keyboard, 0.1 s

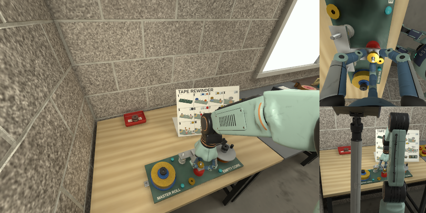R 188 546 312, 1 100 0, -15 0 -99, 34, tips 0 -25 146, 22 13 147, -21 12 146. Base. Camera 619, 0 58 81, 100 0 0

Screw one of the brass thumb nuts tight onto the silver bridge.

> x8 thumb 0 2 0 index -2 -1 -1 middle 2 -1 0
